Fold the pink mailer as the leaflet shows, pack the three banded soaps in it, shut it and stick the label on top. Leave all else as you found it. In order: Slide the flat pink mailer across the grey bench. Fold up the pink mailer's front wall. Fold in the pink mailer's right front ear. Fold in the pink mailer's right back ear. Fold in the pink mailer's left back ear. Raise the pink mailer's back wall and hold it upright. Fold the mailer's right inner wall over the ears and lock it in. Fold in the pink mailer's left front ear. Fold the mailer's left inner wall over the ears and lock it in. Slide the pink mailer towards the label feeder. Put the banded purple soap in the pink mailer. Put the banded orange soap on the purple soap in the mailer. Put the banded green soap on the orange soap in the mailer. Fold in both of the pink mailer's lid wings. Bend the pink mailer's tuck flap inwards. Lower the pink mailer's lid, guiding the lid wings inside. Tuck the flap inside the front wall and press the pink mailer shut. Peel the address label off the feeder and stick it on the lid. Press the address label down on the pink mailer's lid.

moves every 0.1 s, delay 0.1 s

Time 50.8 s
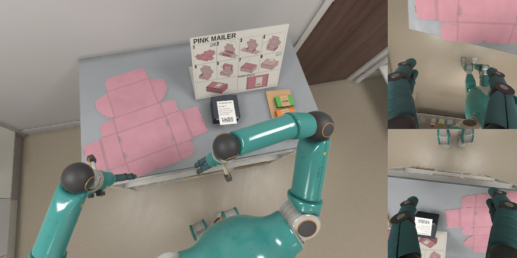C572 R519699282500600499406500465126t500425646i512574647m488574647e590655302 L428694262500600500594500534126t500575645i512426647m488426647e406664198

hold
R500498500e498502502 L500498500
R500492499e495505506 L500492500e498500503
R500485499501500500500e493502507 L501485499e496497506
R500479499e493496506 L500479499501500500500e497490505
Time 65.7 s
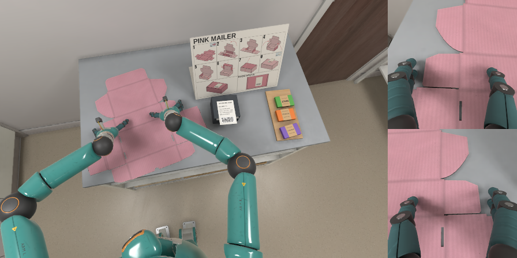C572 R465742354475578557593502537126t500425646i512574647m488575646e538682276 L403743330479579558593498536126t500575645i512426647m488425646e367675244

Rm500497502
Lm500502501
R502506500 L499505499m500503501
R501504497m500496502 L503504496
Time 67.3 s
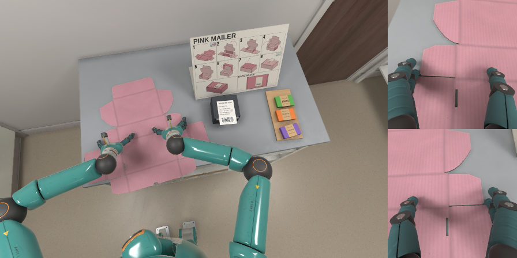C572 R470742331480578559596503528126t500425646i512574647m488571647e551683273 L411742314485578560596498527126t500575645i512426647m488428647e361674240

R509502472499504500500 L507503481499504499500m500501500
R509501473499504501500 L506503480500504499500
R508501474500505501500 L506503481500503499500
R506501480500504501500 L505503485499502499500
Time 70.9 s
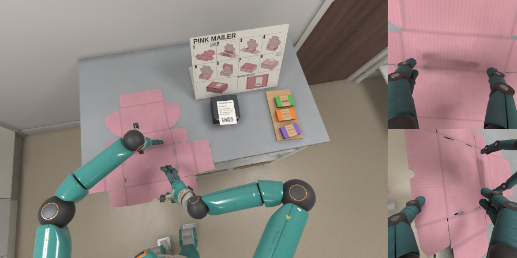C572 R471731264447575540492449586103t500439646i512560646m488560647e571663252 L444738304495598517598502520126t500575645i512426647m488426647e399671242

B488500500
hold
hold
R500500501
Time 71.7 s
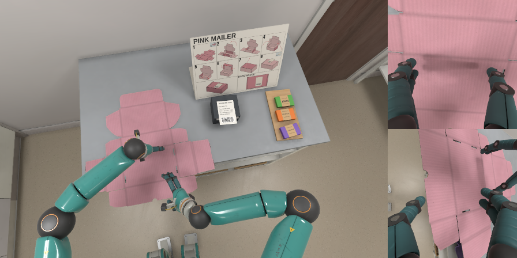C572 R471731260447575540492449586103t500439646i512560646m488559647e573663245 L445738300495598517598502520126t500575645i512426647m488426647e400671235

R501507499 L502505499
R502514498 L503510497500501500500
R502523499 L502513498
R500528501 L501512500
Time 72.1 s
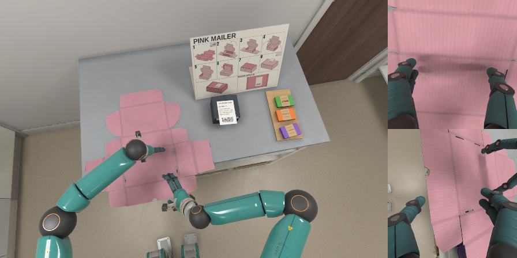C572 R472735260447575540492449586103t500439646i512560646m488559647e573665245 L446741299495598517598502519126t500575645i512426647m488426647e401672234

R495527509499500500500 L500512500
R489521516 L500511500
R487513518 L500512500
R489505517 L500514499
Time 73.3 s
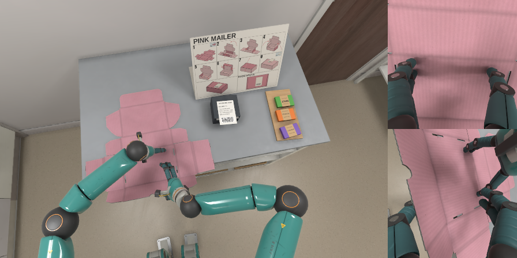C572 R467731271453576546508452587104t500439645i512560646m488559647e566665248 L446744300496598517598501519126t500575645i512426647m488425646e401674234

R506483516497528503500t500504501
R506486518497531503500e481497508 L499515499m500504502
R505490520497532503500 Lm500505502
R504494520497531503500t500507502
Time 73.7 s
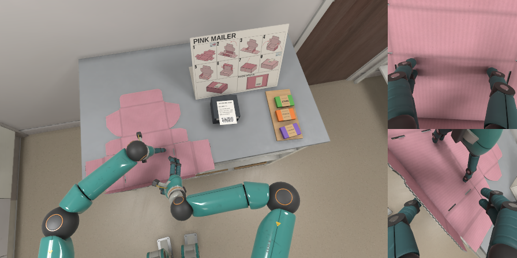C572 R471726277473577557545457579106t500437645i512560646m488559647e561664251 L446744300495598517598501519126t500575645i512426647m488425646e401674234

R503499520498526503500t500508502
R501504519499520502500
R500506518500513502500t500509501 Lm500505502
R500507516500507501500 Lt500499501
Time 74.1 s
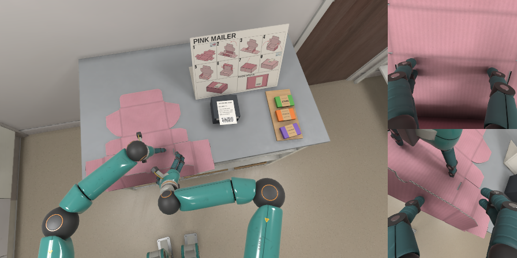C572 R472727284490579560570462561104t500438646i512560646m488559647e552667254 L446744300495598517598501519126t500576645i512426647m488425646e402674234

R500506512 Lm500506502
R500505509
R500504509
R501503507 Lt500498501
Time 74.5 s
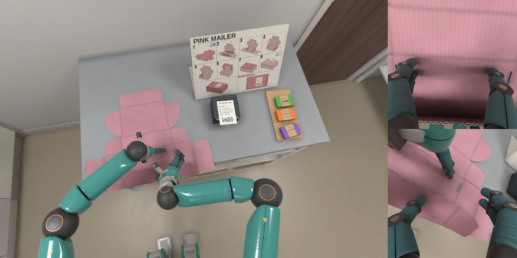C572 R472729286491580560571464560102t500441646i512560646m488559647e551669254 L446744300495598518598502519126t500576646i512426647m488425646e402674234

R502499501
R504495494t500504501
R508491484502502499500 Lt500498500m500507502
R513489475501502499500t500501500i500498500
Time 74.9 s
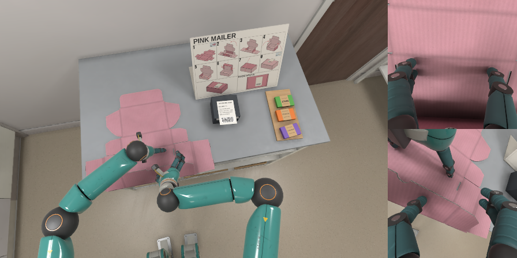C572 R473727283491579560572463559100t500443646i512560646m488559647e551668254 L446744300495598517598501519126t500576646i512426647m488425646e401674234

R522493472498504500500t500499500m500499500
R530498473495506501500t500500499i500497500m500497500 Lm500507503
R536503477488512503500t500504500i500495501m500496500 Lm500508503
R536506481481519505500t500511500i500490501m500490501e529494488 Lm500508504
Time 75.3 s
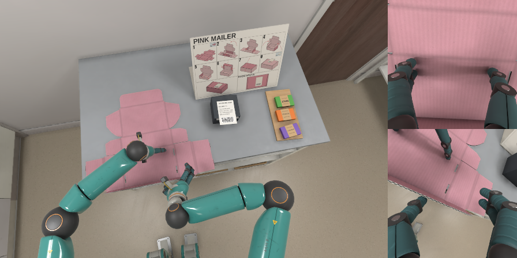C572 R483725270494583556576467556098t500443646i512558646m488558647e558666252 L446744300495598517598501519126t500576645i512426647m488425646e401674234

R525509487475525506500t500520500i500483501m500484501 Lt500497502
R513510492471528507500t500498500i500499500m500499500
R506509496475524507500i500505499 Lt500497502m500509504
R504506498482517505500
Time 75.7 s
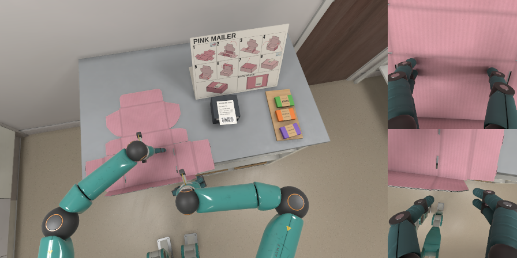C572 R493728264500596527593490534073t500456646i512546647m488547648e567666248 L446744300495598517598501519126t500576645i512426647m488425646e401674234

R502504499490509502500t500495499 Lm500509503
R501502501i500502500 Lt500497501
hold
R500501502500500500500
Lt500496501m500510503
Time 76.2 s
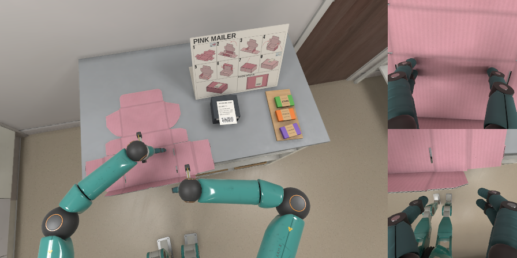C572 R494730263498599510598500519092t500445645i512555646m488554647e569667247 L446744300495598517598501519126t500576645i512426647m488425646e401674234

hold
R500501503
R500502503
R500502503 Lt500495502m500511504
hold
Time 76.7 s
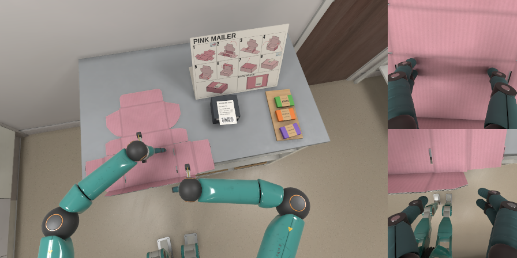C572 R494730263498599510598500519092t500445645i512555646m488554647e569668247 L446744300495598517598501519126t500576645i512426647m488425646e401674234

hold
R507507504 Lt500495503
R516514508 Lm500512505
R525522511 Lt500494503
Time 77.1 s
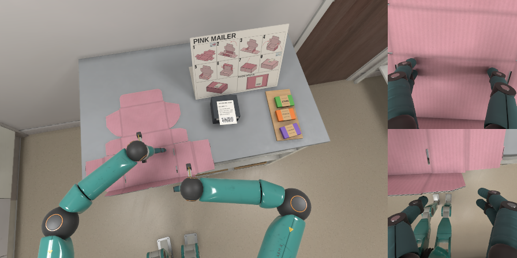C572 R496732264498599511598500519092t500445645i512555646m488554647e570668246 L446744300495598517598501519126t500576645i512426647m488425646e402674234

R530526515
R526518519
R517506522
R507497525 Lm500513504
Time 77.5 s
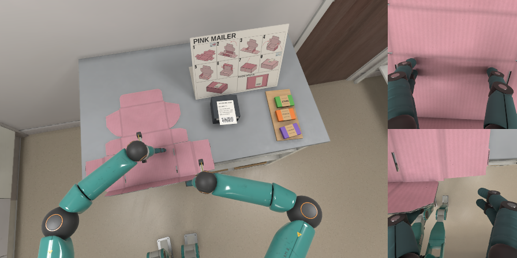C572 R507740271498599510598500519092t500445645i512555646m488554647e578670241 L446744300495598517598501519126t500575646i512426647m488425646e401674234

R498493526
R491491525
R485491522 Lt500494502
R480492518
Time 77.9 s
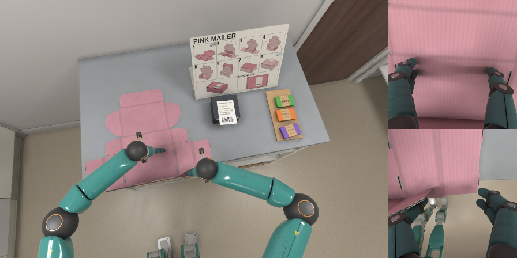C572 R506737281498599511598500519092t500445645i512555646m488554647e576670243 L446744300495598517598501519126t500576646i512426647m488425646e401674234

R476494513 Lm500514504
R474496507 Lt500494502
R473497502
R475500495 Lm500514505
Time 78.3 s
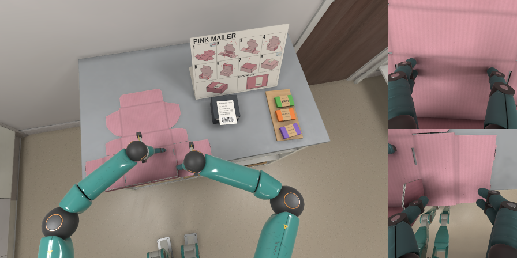C572 R497734285498599510598500519092t500445646i512555646m488554647e566670248 L446744300495598517598501519126t500576645i512426647m488425646e401674234

R476502489e484499507 Lt500493502
R479505484t500498500 Lm500515505
R483507482
R489507484
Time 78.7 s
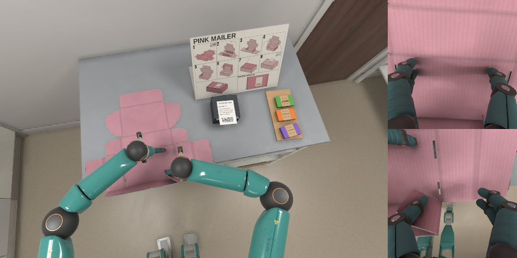C572 R486735279498599511598500519092t500445646i512555646m488554647e559670251 L446744300495598517598501519126t500576645i512426647m488425646e401674234

R494506489 Lt500493503
R499499499 Lm500516505
R503491508 L499513499t500492503
R507480515 L499508499
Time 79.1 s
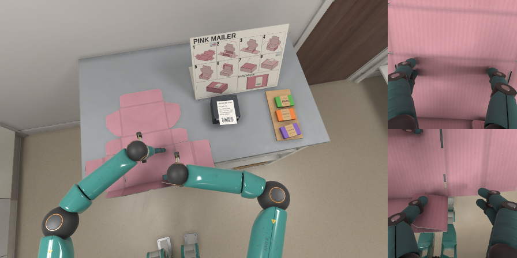C572 R484735276498599511598500519093t500444646i512555646m488554647e557671252 L446744300495598517598502519126t500576645i512426647m488425646e401674234

R511471518 L500500499t500494502i500501500m500510503
R511464517 L500492497500506500500m500509503
R512461516499500501500t500501500 L500486496502512499500t500495501i500504500m500504500
R511469522498502508500 L499488493504520498500t500491503i500508503m500503501
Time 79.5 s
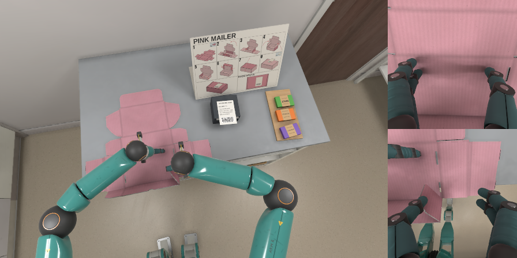C572 R488721283497599510598501519093t500444646i512555646m488554647e560665251 L446741299496598517599502513123t500571647i512427647m488434649e400673234

R511481532496504517500 L499495491504527497500t500483504i500515504m500509502
R511496544493505526500 L499500491503529497500t500500499i500501500m500496498
R510507553492507532500 L500499491504529497500t500497500i500504501m500502500
R506518554493507531500 L499499491504529497500t500508496i500495497m500494497
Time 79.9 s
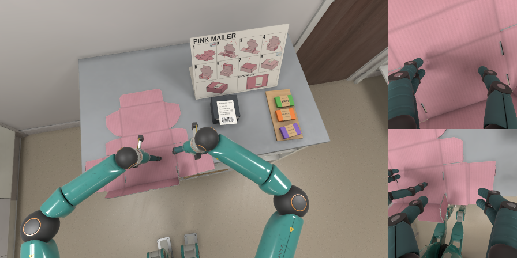C572 R492713299468595505594531512093t500445646i512555646m488554647e567664248 L446738295508597523596498473108t500561649i512436649m488437649e389671232

R501525550495506528500 L498498491504528497500t500501497i500499498m500499498
R497527542496505523500 L499499492503525498500t500500498i500499498m500500498
R495527535496505518500 L499500493503522498500i500502499m500502499
R493525528497504514500 L500499494503522498500t500496500i500503500m500504500
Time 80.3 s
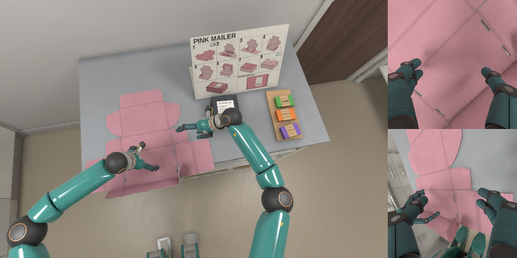C572 R493722320434575503575566501092t500445646i512555646m488554647e563678249 L446736291521595523578498437112t500564646i512435647m488436647e380672228

R490525515498502509500 L499499493503525497500t500497500i500504500m500504500
R487523504499501504500 L499498491504528497500t500497500i500504500m500504500
R489519499 L499498491504529497500i500504500m500504500
R493513498 L500499491504529497500t500499500i500504500m500504500
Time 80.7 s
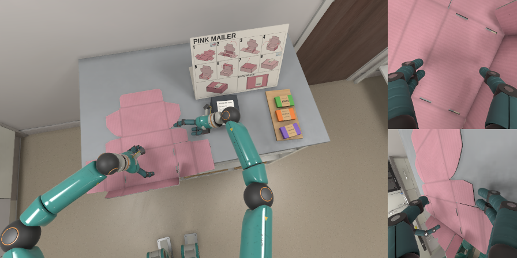C572 R488731326425567503566575497092t500445646i512555646m488554647e550685252 L446735288533593518548500412104t500560646i512439647m488440647e375673225

R497508499 L500501492504528498500t500498500i500504500m500504500
L500507493504524498500t500503500i500504500m500504500
L500520496502514499500t500499500i500501500m500501500
L500529499500505500500t500490501i500507501m500508501
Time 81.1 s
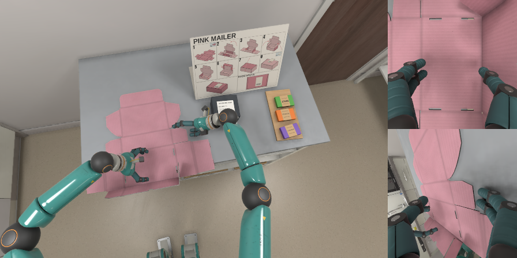C572 R487733326426567503567574497092t500445646i512555646m488554647e549687251 L446736285541591509512505401099t500560646i512443647m488444647e373676224

L500523500t500496500i500502500m500501500
R500501500 L500512500t500493500i500506500m500506500
L500509499500500500500t500484500i500512500m500513500
Lt500482500i500513500m500514500
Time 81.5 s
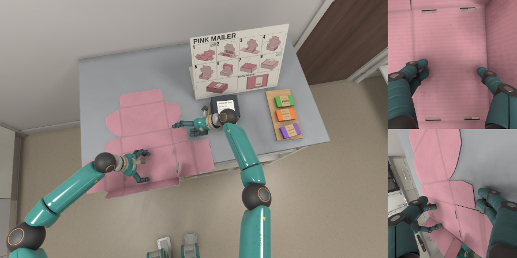C572 R487733325426567503567574497092t500445646i512554647m488554647e549687251 L446743285542591508510505401091t500556646i512448647m488447647e374681224

Lt500485500i500508500m500511501
Lt500493500i500499500m500506501
Lt500501500i500494500m500501501
L499508499502500501500t500503500i500492500m500500501
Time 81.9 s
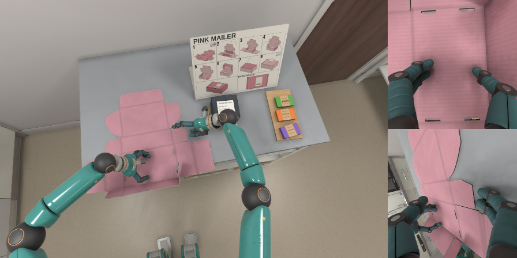C572 R487733325426567503567574497092t500445646i512554647m488554647e549687251 L446743285542590509509505401076t500547646i512458647m488450646e374681224

L499507499505500502500t500505500m500499500
L499506498509500503500i500495499m500498500
L499505497512500503500t500506501m500497500
Rm500501499 L498505497513500503500i500497500m500497500
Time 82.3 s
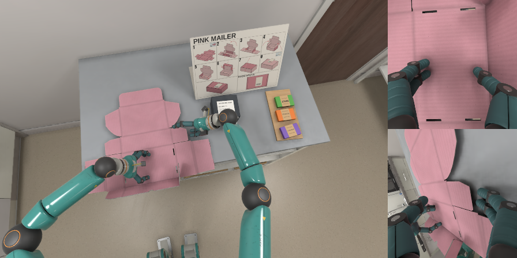C572 R487734325426567503567574496092t500445646i512554647m488553647e549687251 L446742285541590515509512401081t500548645i512450647m488450647e372680222

L498505497512500503500t500505500i500498500m500497500
L498506497510500503500t500505500
R499500501 L498507498508500503500i500499500
R498498501m500500501
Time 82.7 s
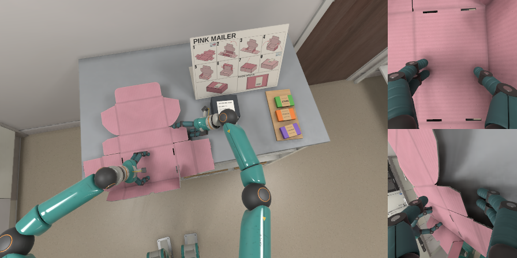C572 R487734325426567503567574497092t500445646i512554647m488554646e549687251 L447740284538587530509529405085t500549646i512447647m488448647e368679220

R495496502i500502500 Lt500505500
R490497501i500501500
R486500498
R484500497i500499500
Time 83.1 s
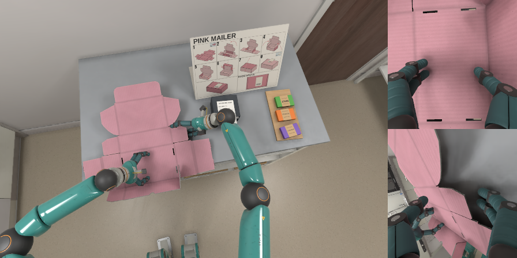C572 R484732325426567503567574497093t500445646i512555647m488554647e548686252 L447740283538587531509530405085t500550645i512447647m488448647e367679219

R485500498
R487500498 Lm500498500
R491501499
R496501500 L497510501499500501500
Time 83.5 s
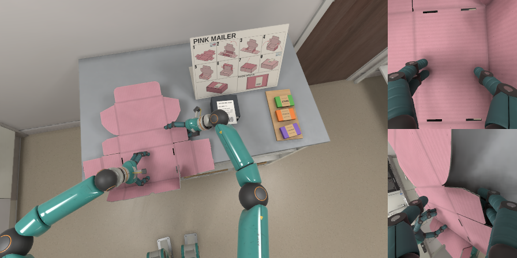C572 R478732324426567503567574497092t500445646i512554647m488554647e547687252 L447740283538587531509530405086t500550645i512447647m488447647e367679219

L497510502496500500500
L497511502492500500500
L497512503490500499500
Rm500500499 L497514502489500499500
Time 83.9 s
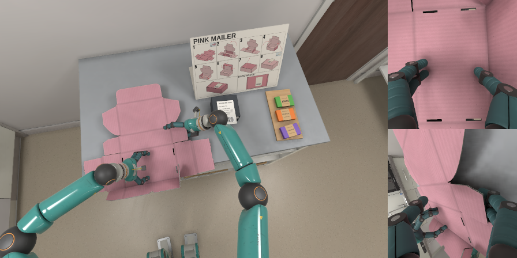C572 R478733324426567503567574497092t500445646i512554647m488554647e546687252 L447741284539589524509523403086t500550645i512447647m488447647e369679221

R499498501 L498515501490500499500
R499493500 L498515501492500500500
R497488500m500499500 L498515500494500500500
R492485499
